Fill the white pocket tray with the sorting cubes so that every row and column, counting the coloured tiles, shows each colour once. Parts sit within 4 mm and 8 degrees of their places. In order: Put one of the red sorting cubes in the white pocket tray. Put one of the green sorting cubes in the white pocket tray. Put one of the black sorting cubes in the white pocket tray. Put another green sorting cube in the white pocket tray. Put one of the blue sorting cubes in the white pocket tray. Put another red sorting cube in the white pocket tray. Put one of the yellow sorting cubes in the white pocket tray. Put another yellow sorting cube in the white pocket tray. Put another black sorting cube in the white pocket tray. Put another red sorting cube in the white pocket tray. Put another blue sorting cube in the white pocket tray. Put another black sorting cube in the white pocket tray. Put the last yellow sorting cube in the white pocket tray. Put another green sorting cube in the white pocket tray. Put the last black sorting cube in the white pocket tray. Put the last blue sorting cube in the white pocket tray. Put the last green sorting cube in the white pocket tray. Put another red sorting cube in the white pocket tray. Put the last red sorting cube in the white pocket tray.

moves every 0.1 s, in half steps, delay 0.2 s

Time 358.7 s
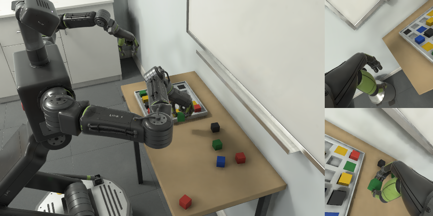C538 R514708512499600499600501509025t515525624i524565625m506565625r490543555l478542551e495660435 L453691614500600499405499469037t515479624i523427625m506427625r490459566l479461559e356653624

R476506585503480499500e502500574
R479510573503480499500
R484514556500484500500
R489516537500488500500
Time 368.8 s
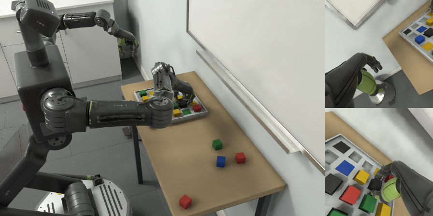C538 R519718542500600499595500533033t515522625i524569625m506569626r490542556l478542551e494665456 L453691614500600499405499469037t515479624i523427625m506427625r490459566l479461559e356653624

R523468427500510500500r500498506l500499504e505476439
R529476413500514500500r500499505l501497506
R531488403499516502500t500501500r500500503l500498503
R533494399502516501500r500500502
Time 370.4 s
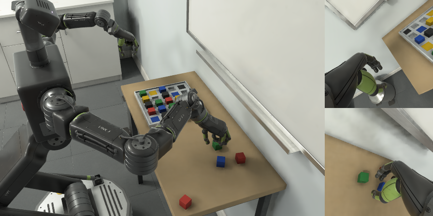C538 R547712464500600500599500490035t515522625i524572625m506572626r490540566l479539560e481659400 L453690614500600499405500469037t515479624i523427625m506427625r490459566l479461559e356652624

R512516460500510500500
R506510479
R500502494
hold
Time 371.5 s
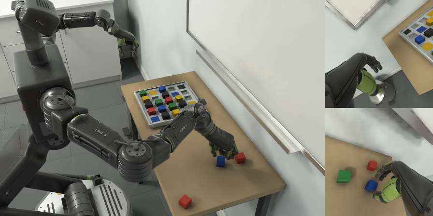C538 R550715455500600500598501482035t515522625i524572625m506572626r490540566l479539560e479660397 L453691614500600499405499469037t515479624i523427625m506427625r490459566l479461559e356652624

hold
R498498499t500497500i500503500m500503500
R498506499
R498514499498500499500
R498522499
R498526499
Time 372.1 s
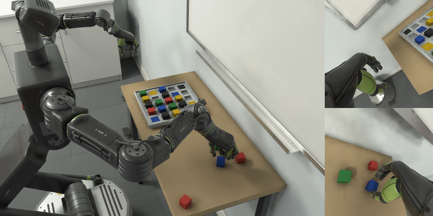C538 R550716455500600500598501482040t515520625i524574625m506574626r490540566l479539560e479660397 L453691614500600499405499469037t515479624i523427625m506427625r490459566l479461559e356652624

R499518497
hold
hold
hold
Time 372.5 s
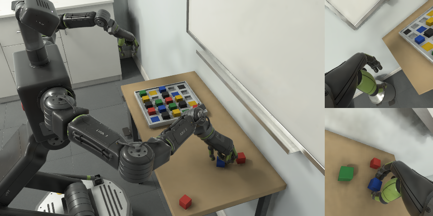C538 R550721455500600499598500482041t515519625i524575625m506575626r490540566l479539560e479662398 L453691614500600499405499469037t515479624i523427625m506427625r490459566l479461559e356652624

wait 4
Rt500506500i500489500m500489500
hold
R499500497t500506500i499494500m500494500
Rt500501500i499499500m500499500
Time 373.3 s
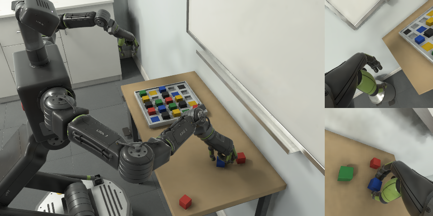C538 R550721455500600499598500482029t515523625i524567626m506567626r490540566l479539560e479662398 L453691614500600499405499469037t515479624i523427625m506427625r490459566l479461559e356652624

Rt501509498i499496499m500496498r500500499l500500499
Rt501517496i499491498m500492497r500500497l501500497
Rt502522493i499488496m499489495
R499494502r500500497l501501497
R497476507t502522494i499488497m499489496r500500497l501501497
R495456517500498500500t502522494r500500497
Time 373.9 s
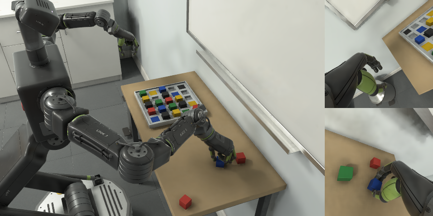C538 R550721454500600499598500482025t515525624i524565625m506565625r490540563l479539557e479662398 L453691614500600499405499469037t515479624i523427625m506427625r490459566l479461559e356652624

R489448539500494500500r500500497l500500498
R483448562500490500500r500500497l500500498e520484525
R480458585500488500500e530484543
R477470599500488500500t502520494i498490496m500490496r500501498l500501498e536490556
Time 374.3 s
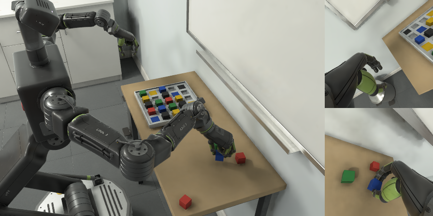C538 R548712461500600500599500485025t515525624i524565626m506565625r490540560l479540554e481659401 L453691613500600499405499469037t515479624i523427625m506427625r490459566l479461559e356652624

R474484606500486500500i498490497m500491497e535496562
R476494607500486500500e533502567
R476498607502486501500t502521494m500490496r499501499l500501499e530502569
R474500606502486501500i498489497e528502574 Le500500500
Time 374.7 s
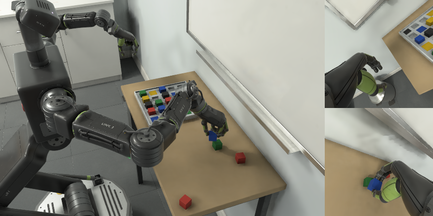C538 R543707482500600499600500495025t515525624i524565625m506565625r491541557l479541552e489658414 L453691614500600499405499469037t515479624i523427625m506427625r490459566l479461559e356652624

R475498604500486500500e524504579
R477492605501486498500r500502499e520500579
R475500604500486500500e515502584
R475498604502486501500e511500589
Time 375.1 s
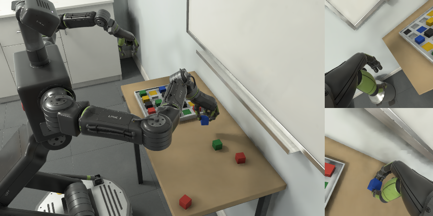C538 R538707506500600500600500506025t515525624i523565626m507565625r490541557l478541551e494658431 L453690614500600499405500469037t515479624i523427625m506427625r490459566l479461559e356652624

R477496605503486499500
R477498605501486498500
R475498604500484500500
R476500602500486500500t501520495
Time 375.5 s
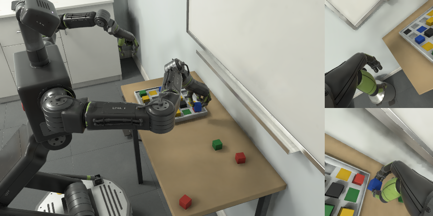C538 R533707529500600500599500516025t515525624i523565626m507565625r490543556l478542551e495659451 L453691614500600499405499469037t515479624i523427625m506427625r490459566l479461559e356653624

R477504592503486499500e485502580
R480510580503486499500e483500569
R487516559501488498500
R490518539501492498500t502519495i499491497m499491497
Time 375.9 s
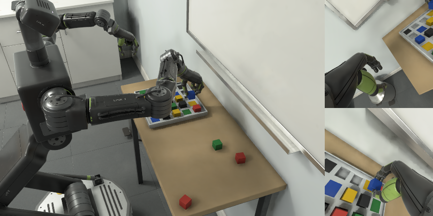C538 R528708551499600500596501527025t514525624i523565626m507565625r490543556l478542551e492659468 L453691614500600499405500469037t515479624i523427625m506427625r490459566l479461559e356652624

R494510519
hold
hold
hold
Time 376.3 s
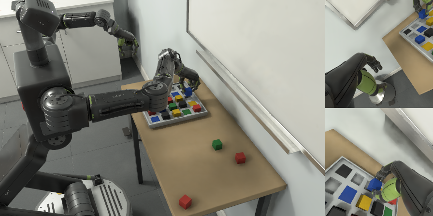C538 R526712559500600500595500531025t514525624i524565625m506565625r490543556l478542551e490661474 L453691614500600499405499469037t515479624i523427625m506427625r490459566l479461559e356652624

hold
hold
R500498496
hold
hold
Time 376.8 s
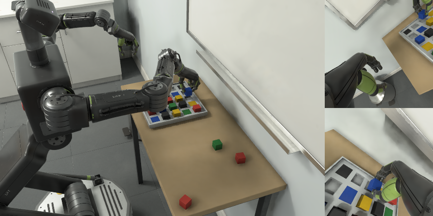C538 R526712558500600500595500531025t514525624i524565625m506565625r490543556l478542551e490661473 L453691614500600499405499469037t515479624i523427625m506427625r490459566l479461559e356652624

hold
R503502499502502501500
R504508500502504501500
R503518499
R501524498
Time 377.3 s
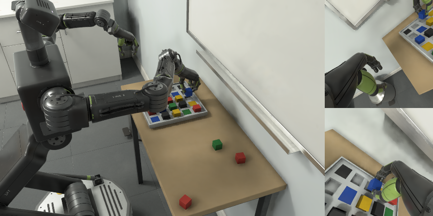C538 R527713558500600501595500530025t514525624i524565625m506565625r490543556l478542551e490661473 L453691614500600499405499469037t515479624i523427625m506427625r490459566l479461559e356652624

R501526498
R501522498503500499500
R499514497
hold
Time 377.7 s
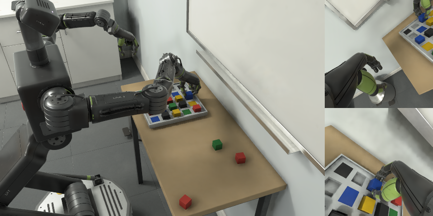C538 R527718559500600501596500530025t514525624i524565625m506565625r490543556l478542551e490665474 L453691614500600499405499469037t515479624i523427625m506427625r490459566l479461559e356652624

hold
hold
Rt501510498i500495499m500495499
R499498497t499500500i500499500m500499500
Rt500498500i500502500m500502500
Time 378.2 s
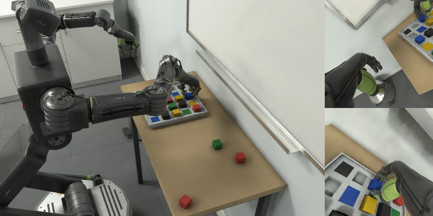C538 R527719559500600502596500530025t514525624i524565625m506565626r490543556l478542551e490665473 L453691614500600499405499469037t515479624i523427625m506427625r490459566l479461559e356652624

R500496496t500496500i499504500m500504500
R502482486t501496500i500507500m500507500r500499502l500499501
R505466472t501498500r500500504l501497503
R513462447t501500500i500503500m500503500r500499503l500498505
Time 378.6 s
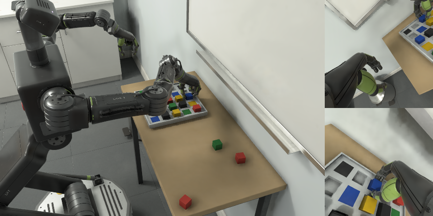C538 R527718557500600502596500530034t514521625i523569626m506570626r490543556l478541551e490665472 L453691614500600499405499469037t515479624i523427625m506427625r490459566l479461559e356652624

R518468423499500502500t500502500r500498506e521478428
R523478408r500498505l500500502
R526486398r500499505l500501503
R528494395r500500502
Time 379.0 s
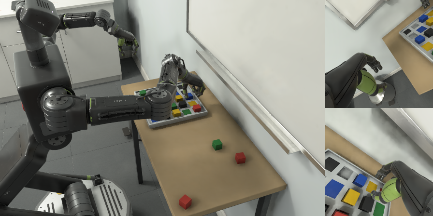C538 R531712543500600502596500529036t515521625i523572626m506573626r490540563l478539556e494661458 L453691614500600499405499469037t515479624i523427625m506427625r490459566l479461559e356653624

R528498395498498499500r500500502l501500502e500496405
R526500394l501500501e495492407
R526498394
R526500394499500502500l500500501
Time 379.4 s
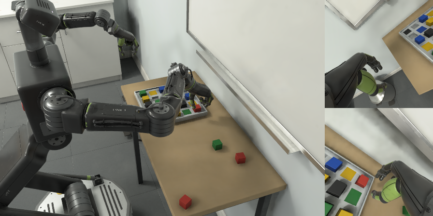C538 R538711520500600501595499530036t515522625i523572626m506573626r490540566l479540558e495660437 L453691614500600499405500469037t515479624i523427625m506427625r490459566l479461559e356652624

R528498395
R528500395
R527502397500498500500e472494426
R524506404
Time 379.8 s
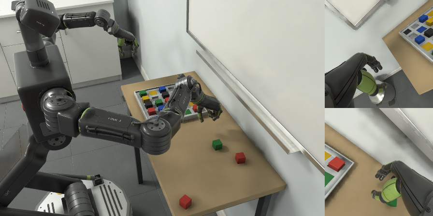C538 R544711498500600501595500530036t515522625i523572626m506573626r490540566l479540559e490661418 L453691614500600499405500469037t515479624i523427625m506427625r490459566l479461559e356653624

R521508418
R515514437
R509516456497500501500
R505510478
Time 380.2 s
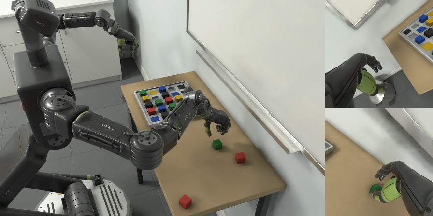C538 R549714480500600501595500531036t515522625i523572626m506573626r490540566l479540559e485661406 L453691614500600499405500469037t515479624i523427625m506427625r490459566l479461559e356652624

R500502494500500500500
R498498499
hold
hold
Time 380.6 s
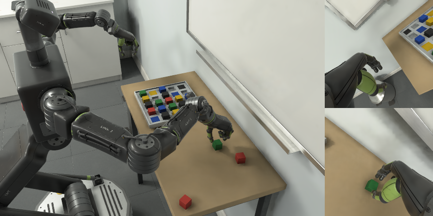C538 R549715477499600500595501532036t515522625i523572626m506573626r490540566l479540559e484661405 L453691614500600499405499469037t515479624i523427625m506427625r490459566l479461559e356652624

hold
hold
R499496502
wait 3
R499506497t500497500i500503500m500502500
R499516497501498498500
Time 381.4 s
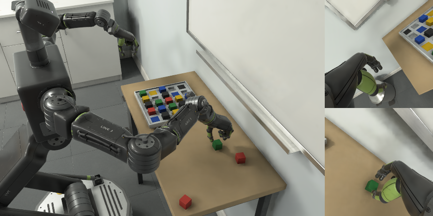C538 R550715478499600500595501532036t515522625i523572626m506573626r490540566l479540559e484661405 L453691614500600499405499469037t515479624i523427625m506427625r490459566l479461559e356652624

R498524499
R498528499500500500500
R498518499
hold
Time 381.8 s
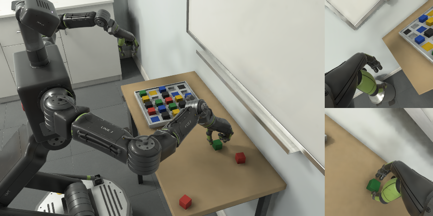C538 R550720478500600500595500532041t515519625i523575626m507574626r490540566l479540559e484663405 L453691614500600499405499469037t515479624i523427625m506427625r490459566l479461559e356652624

hold
hold
Rt500507500i500488500m500494500
R500500500
Ri500493499m500493499
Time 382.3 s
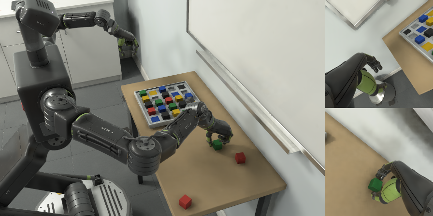C538 R549721477500600500595500532041t515519625i523575626m507574626r490540566l479540559e484663405 L453691614500600499405499469037t515479624i523427625m506427625r490459566l479461559e356652624

Rt500501499i500498499m500493499
Rt501508498i500494498m500496498r500500499
Rt502517496i499490498m499494498r500500497l500500498
Rt502524493i498488497m499492496
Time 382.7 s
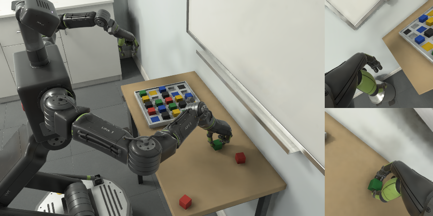C538 R550721478500600500595500532028t515523625i524566625m507566625r490540566l479540559e484663405 L453691614500600499405499469037t515479624i523427625m506427625r490459566l479461559e356652624

R498494499r500500497l501500497
R497478503i498487497m500491497r500500497
R493460512i499487496r500500497l501501498
R488450534t503521494r500500497l500500498e512480518
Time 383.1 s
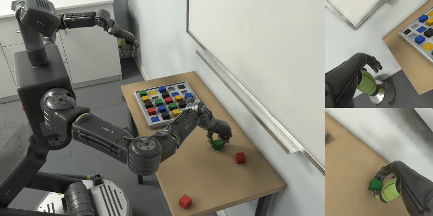C538 R550721478499600500595501532025t514526624i523565626m506566625r490540563l479540557e484663405 L453691614500600499405499469037t515479624i523427625m506427625r490459566l479461559e356652624

R482448555e519478532
R476456574r500501497l500500498e527484550
R473470586e528492559
R472482595t503521494r500501498l500501498e528492568
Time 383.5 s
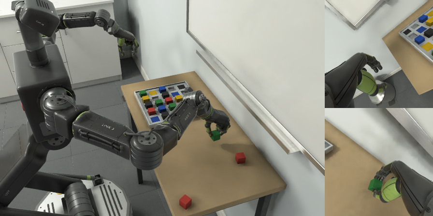C538 R547711487500600500595500532025t514526624i525565626m507566625r490540560l479540554e488659412 L453691614500600499405499469037t515479624i523427625m506427625r490459566l479461559e356652624

R472490595e526494573
R470496594r499501498l500501498
R471496596
R471498596
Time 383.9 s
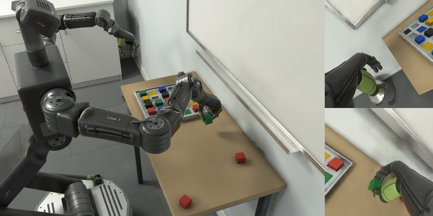C538 R541708507499600500595501532025t514526624i525564626m507566625r490541557l478541552e493658427 L453691614500600499405499469037t515479624i523427625m506427625r490459566l479461559e356653624

R472498595
R470498594
R470498596e499494592
R472498595500502500500t504520494r500501500
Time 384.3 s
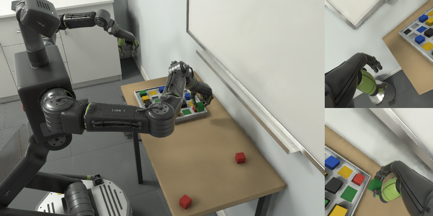C538 R535708528499600500595501532025t514526624i525564626m507566625r490542556l478541551e495659446 L453691614500600499405499469037t515479624i523427625m506427625r490459566l479461559e356653624

R472498595
R470500594
R471502592
R474506584
